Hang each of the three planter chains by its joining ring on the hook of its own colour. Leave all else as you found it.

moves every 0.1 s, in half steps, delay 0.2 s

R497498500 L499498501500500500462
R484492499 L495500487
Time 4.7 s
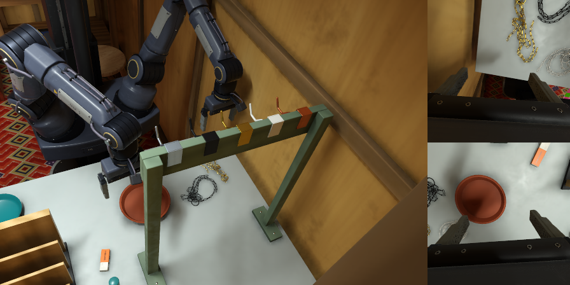C548 R466707384500600500416500446110e403629426 L532713462500600500416500446110e492624522

R465484497 L491502466
R442476494 L484504435
R430472492 L481506410
R423468491 L478508390
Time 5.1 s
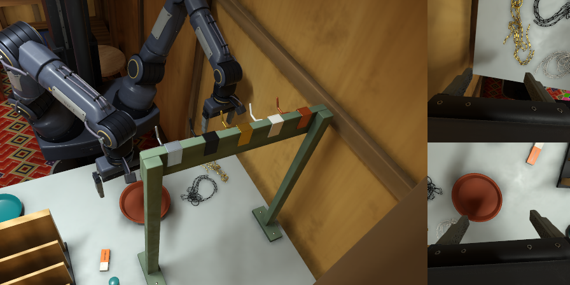C548 R462705383500600500416500446110e400628426 L531714457500600500416500446086e494624520

R423468491 L475510382
R430470492 L475512382
R442474494 L475514382
R460482498 L476520383
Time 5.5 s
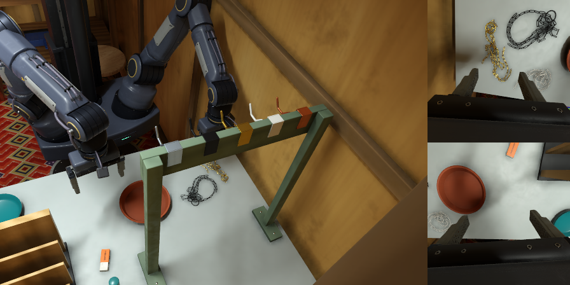C548 R447699381500600500416500446110e388624429 L526716434500600501416500446072e500627505

R479492499 L476524383
R494498500 L479532392499500499500
L481540401
L486542428
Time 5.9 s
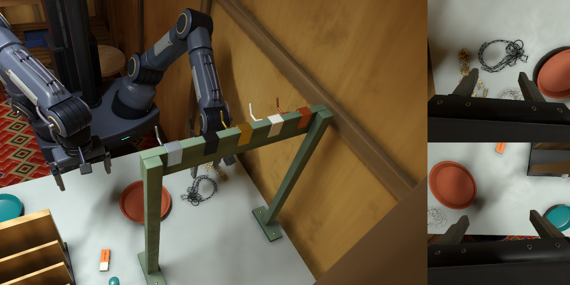C548 R440696380500600500416500446110e381623430 L522720410500600501416500446072e503635484

L492540456
L497528480
L500512494
hold
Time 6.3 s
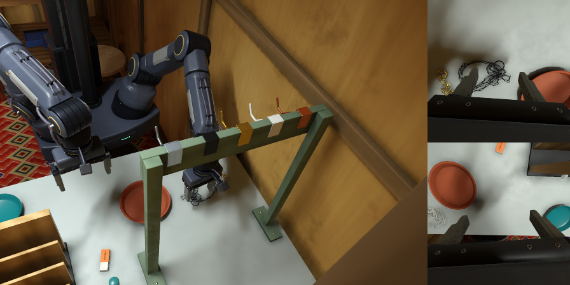C548 R440696380500600500416500446110e381623430 L519729397500600501416500446072e502643469

hold
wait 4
R497498503 L499496504
hold
hold
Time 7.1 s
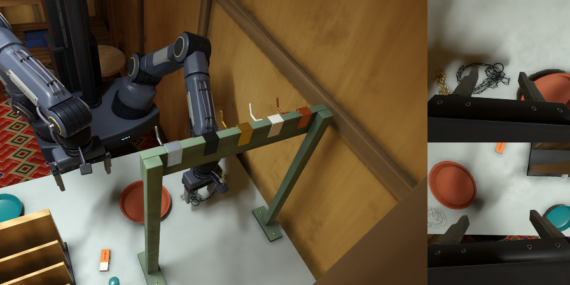C548 R440696380500600500416500446110e381623430 L519730396500600500416500446072e503644468

R500498503
L499500501500500500490
L499504501500508500500
L499512501500520500500
L499522504500534500500
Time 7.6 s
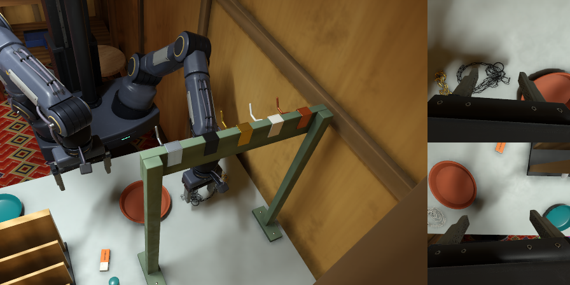C548 R440696381500600500416500446110e381623431 L519729396500600500416500446072e503644469

L497532506500546500500
L497534506500550500500
L499528504500548500500
L497526503499534501500
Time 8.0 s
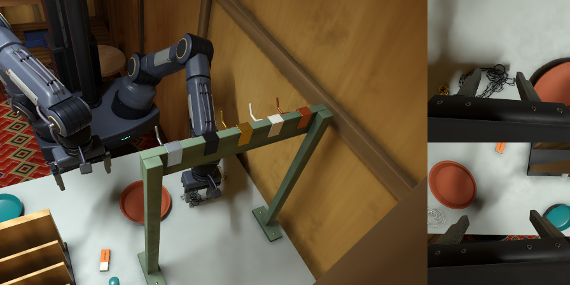C548 R440696381500600500416500446110e381623431 L519735397500600500405500470062e504646468

L499530501500516500500
L499526501
hold
hold
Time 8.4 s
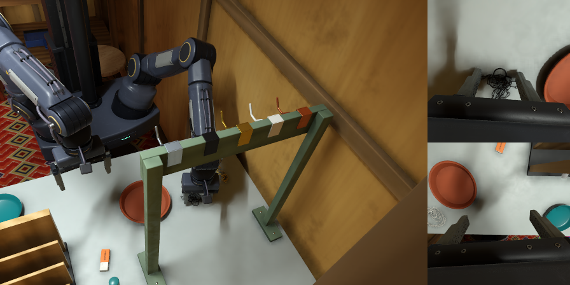C548 R440696381500600500416500446110e381623431 L518742397500600500400500490062e507649467

hold
L499498501
hold
hold
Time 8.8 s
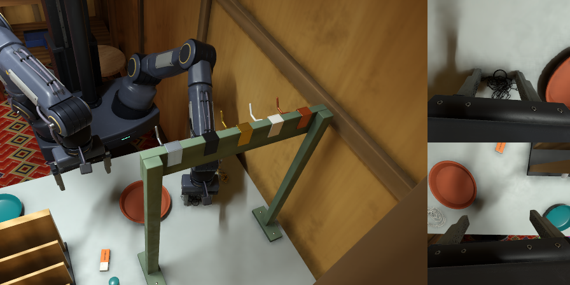C548 R440696381500600500416500446110e381623431 L519742397500600500401500490062e507649467

L499502501
L499506501
L499508501
L500508503
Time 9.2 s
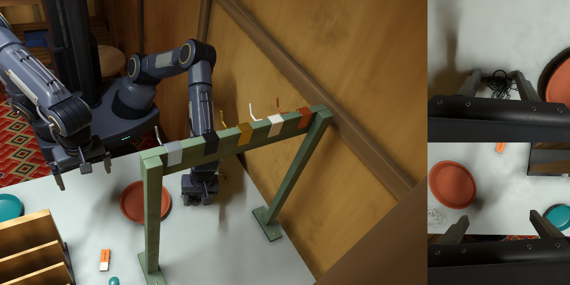C548 R440696381500600500416500446110e381623431 L518743397500600500401500490062e507649467

L500510503
L499498501
hold
hold
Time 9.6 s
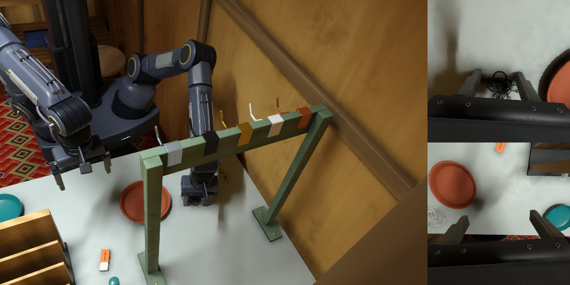C548 R440696381500600500416500446110e381623431 L518743397500600500401500490062e507649466

hold
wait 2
L501498501500500500471
hold
hold
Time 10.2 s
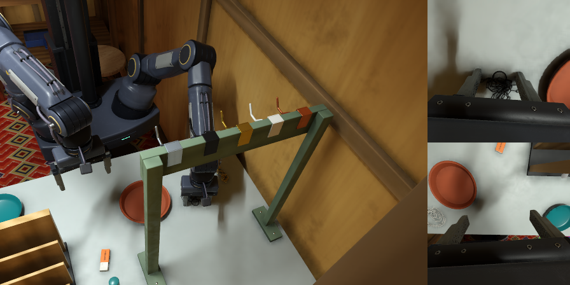C548 R440696381500600500416500446110e381623431 L518743397500600500401500490062e507649466

hold
hold
hold
hold
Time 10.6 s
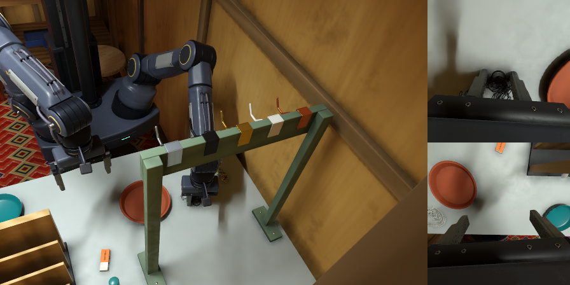C548 R440696381500600500416500446110e381623431 L519743397500600501401500490034e507649466

hold
L499498501499500499488
hold
hold
hold
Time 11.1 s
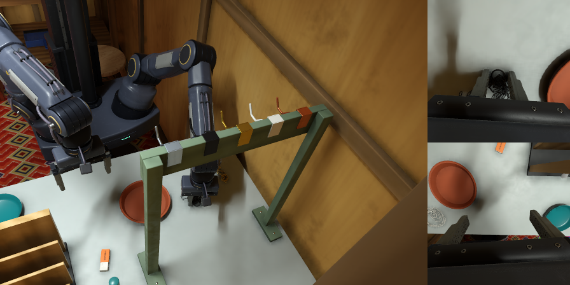C548 R440696381500600500416500446110e381623431 L519743397500600500401500490033e507649466

hold
hold
L499504501
hold
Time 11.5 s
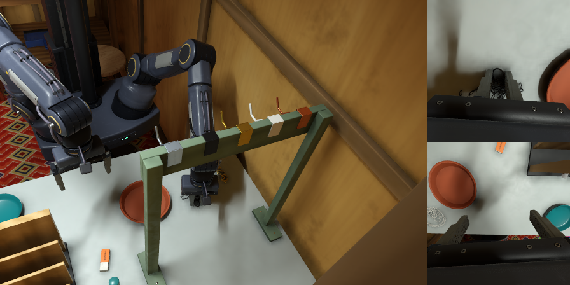C548 R440696381500600500416500446110e381623431 L519743397501600500401501490022e507649467

hold
hold
hold
hold
